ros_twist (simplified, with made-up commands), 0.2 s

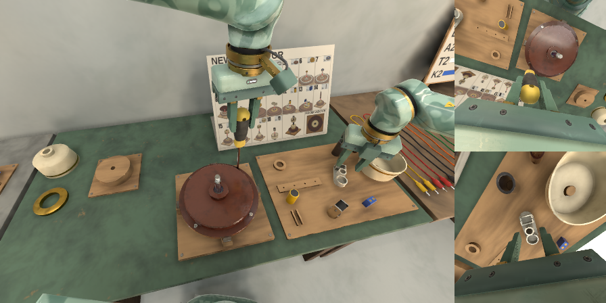R 509 -311 64, 1 0 -100, -30 -95 0, 39. L 462 6 232, -3 1 -100, -40 92 2, 31. Base. Head 6 50. Camera 162 7 495, 64 6 -77, 10 -100 0

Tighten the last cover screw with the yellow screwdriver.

right_twist: {linear: {x: 0.000, y: 0.000, z: 0.000}, angular: {x: 0.00, y: 0.00, z: 0.00}}
right_gripper: {position: 0.039}
left_twist: {linear: {x: -0.003, y: 0.000, z: 0.000}, angular: {x: 0.00, y: -0.01, z: -2.00}}
left_gripper: {position: 0.022}
cmd_vel: {linear: {x: 0.000, y: 0.000}, angular: {z: 0.00}}
head: {pan: 0.00, tilt: 0.00}
